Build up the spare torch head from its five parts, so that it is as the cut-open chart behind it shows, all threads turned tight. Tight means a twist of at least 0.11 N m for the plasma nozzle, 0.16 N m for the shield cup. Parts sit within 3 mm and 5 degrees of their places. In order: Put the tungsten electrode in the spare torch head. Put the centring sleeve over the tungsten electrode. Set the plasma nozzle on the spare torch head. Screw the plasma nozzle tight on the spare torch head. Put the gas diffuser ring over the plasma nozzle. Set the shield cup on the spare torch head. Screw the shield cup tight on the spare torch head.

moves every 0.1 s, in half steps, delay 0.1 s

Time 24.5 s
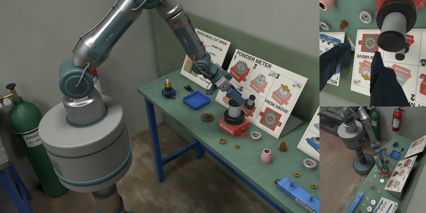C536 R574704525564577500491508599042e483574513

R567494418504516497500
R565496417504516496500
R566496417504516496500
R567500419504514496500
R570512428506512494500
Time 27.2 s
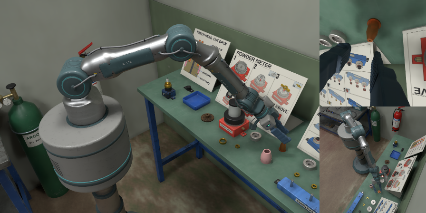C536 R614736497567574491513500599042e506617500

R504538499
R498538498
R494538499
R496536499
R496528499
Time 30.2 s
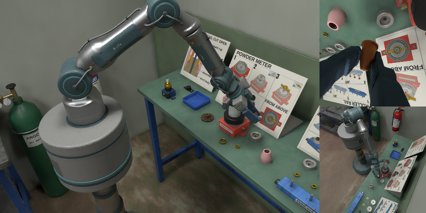C536 R581715512559580494519493598023e491582509

R403464551501496504500
R406468556499494502500
R412474562499490502500
R415478571500486502500
R419482579500482502500
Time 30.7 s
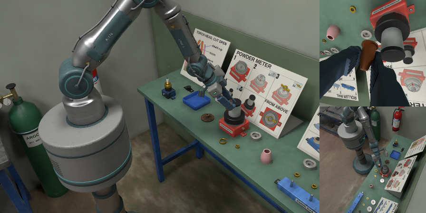C536 R557707529558581499511494599023e478569517

R423486586500478502500
R427490590502476500500
R429490592502474500500
R430490593500470500500
R431492593500466500500
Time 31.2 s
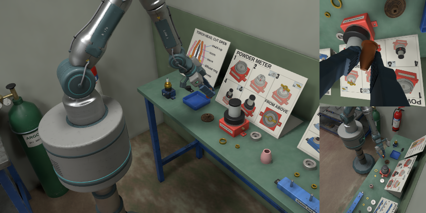C536 R538705553557581512488494599023e468564528

R431492596502466498500
R432494596502466498500
R432494597502464498500
R432494596502464499500
R432494596501464496500
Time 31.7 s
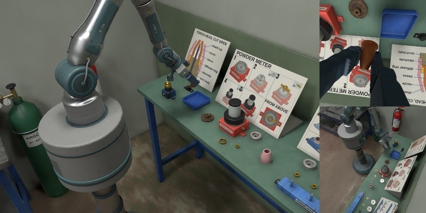C536 R520703578552580530458494590023e459562538

R433494596502464496500
R433496596502466496500
R432496595503466495500
R433500594503466495500
R433504595502466494500
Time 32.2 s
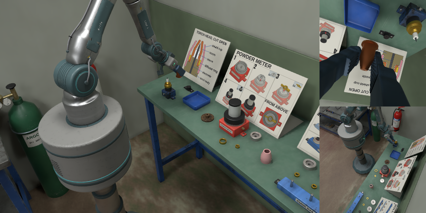C536 R503703604544578545432496573023e451564548

R433512593504468493500
R437520589506470492500
R449538569503474492500
R466548547502482493500
R483542521503490498500
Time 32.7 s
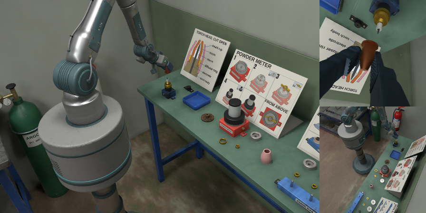C536 R488712625537574556416501555024e448573562

R493526504
R500514496
R500506496
hold
R499498498
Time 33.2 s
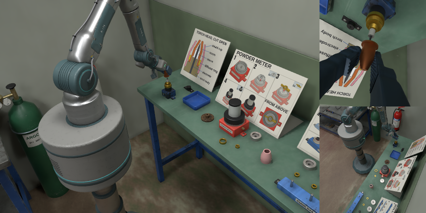C536 R488716625536573558415500553024e449577565

hold
R501498497
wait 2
R502496496
R504496495
R504496495
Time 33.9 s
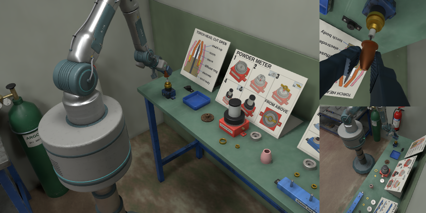C536 R488716625536573558415500553023e450577565

hold
hold
R498506497
R498516497
R499522498
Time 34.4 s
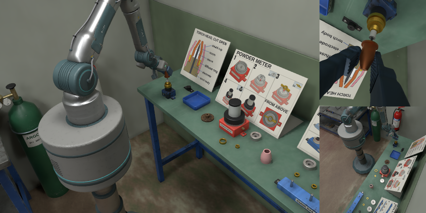C536 R488719625536573557415500553023e451579566

R499522498
R500522496
R500520496
R501514497500506500500
R502508499500516500500
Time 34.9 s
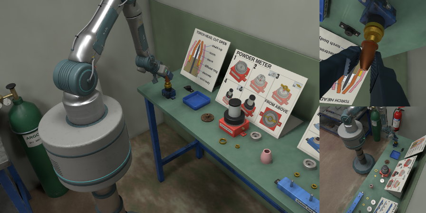C536 R489725625537573557416500555024e452584569

R502502499500522500500
R502502496500526500500
R505502496500528500500
R505504496500528500500
R504504496500524500500
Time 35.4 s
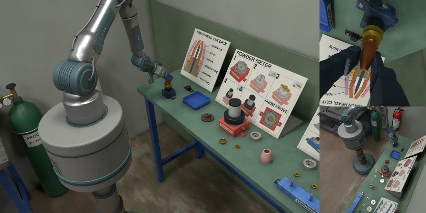C536 R489727625549574546432500573024e446586573

R504502496500520500500
R504500495500520500500
R504500495502520501500
R502500497502512501500
R501500496
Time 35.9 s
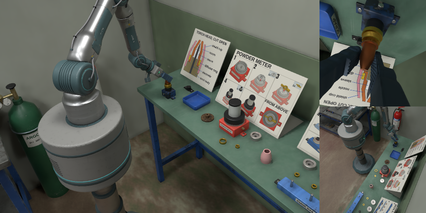C536 R490727625557574537445500584023e442587576

hold
hold
R500500496500500500512
hold
hold
R500500496
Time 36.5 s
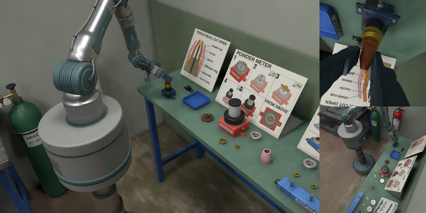C536 R490727625557574537446500584035e442588576

R499498497500496500500
R497498501499492502500
R494496501498482503500
R492496502498464506500
R488498499492452511500
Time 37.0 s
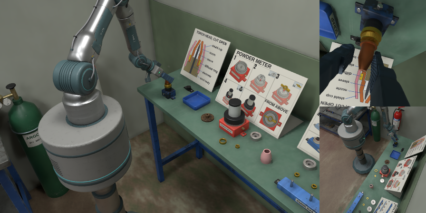C536 R489727626551575541437500578036e445586574

R485502495481450518500
R486504491467460526500
R490504487452478533500
R494502487446490535500
R494502487448496534500
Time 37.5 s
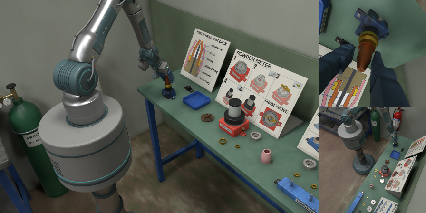C536 R486729624519594530415500553036e452583568

R495500489456500528500
R496496490468500520500
R497496492480500513500
hold
hold
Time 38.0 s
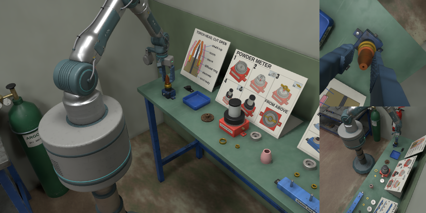C536 R486729623500600500415500553036e454590571

hold
R498498497500488500500
R497498495500470500500
R495496491500434500500
R496496487502400499500
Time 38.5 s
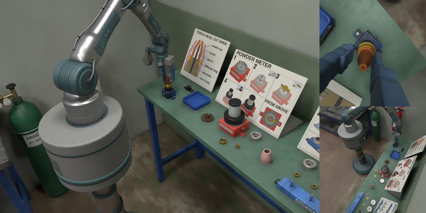C536 R485729622500600500407500538036e454589571

R499498482502384499500
R502498482500382500500
R506498483500382500500
R508498484500382500500
R512496486499382497500
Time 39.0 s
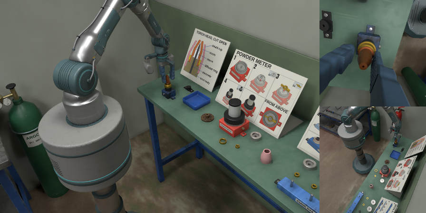C536 R486729618499600500423499436036e455588570

R513496490500382497500
R513496494500382500500
R514498498500382500500
R514498499500380498500
R512498502500388498500
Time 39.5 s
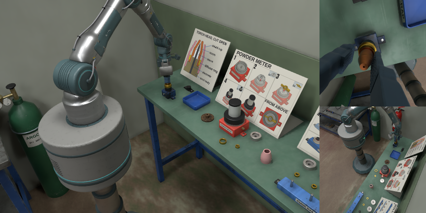C536 R489729617499600500524500403036e457589569

R507496505500424500500
R500498504500462500464
hold
hold
hold
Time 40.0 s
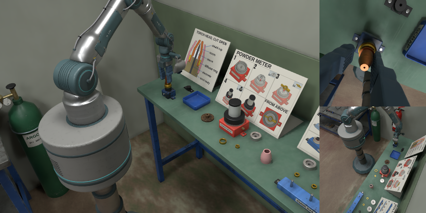C536 R491729618500600499567500426024e457589569

hold
hold
R497498500503508500500
R494498497501550501500
R490498496502596501500
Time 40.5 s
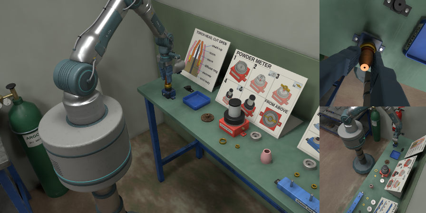C536 R490729618500600500555500417024e457589569

R488498497502616501500
R486498499502620501500
R486498502502622502500
R488498505502620502500
R490498507502620501500
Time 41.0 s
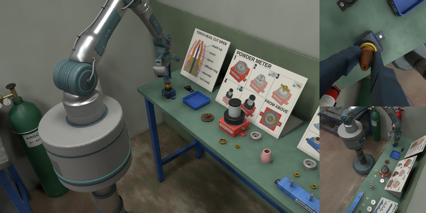C536 R487729618500600499451499413024e455588570

R492498509501622502500
R494498511501622501500
R497498512503620499500
R500498511502620501500
R502498510502620500500
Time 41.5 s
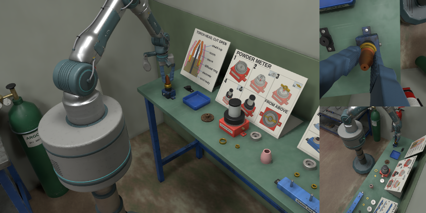C536 R486729621499600499400499507024e454589571

R505498510502620500500
R507498508502620499500
R508498507502620499500
R510498505501620499500
R512498501501620498500
